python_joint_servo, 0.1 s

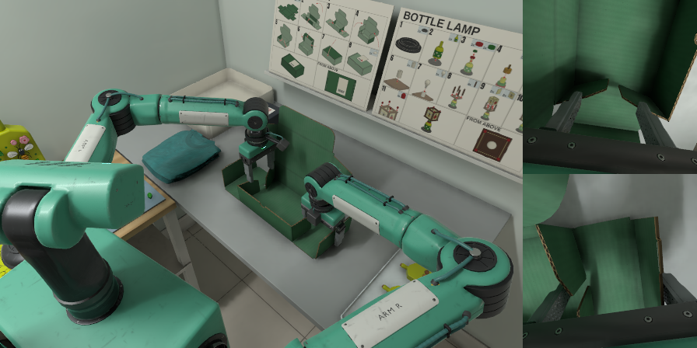R joints 100 32 -106 103 90 -74 84, 586 -110 27, 12 2 -99, -22 -98 -5, 104. L joints 102 30 -103 88 101 -83 -47, 645 135 84, 1 -1 -100, -97 23 -1, 74. Torso joints 446. Base. Camera -18 -377 837, 58 45 -67, 57 -82 -5
right.servo_j([1.743, 0.560, -1.847, 1.805, 1.564, -1.299, 1.461])
right.gripper.move(0.104)
left.servo_j([1.784, 0.522, -1.793, 1.529, 1.761, -1.454, -0.828])
left.gripper.move(0.074)
torso.move(0.446)
base.move(0.000, 0.000, 0.000)

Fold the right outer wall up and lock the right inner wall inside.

right.servo_j([1.714, 0.545, -1.854, 1.788, 1.537, -1.280, 1.464])
left.servo_j([1.759, 0.528, -1.811, 1.543, 1.739, -1.428, -0.822])
left.gripper.move(0.076)
torso.move(0.445)
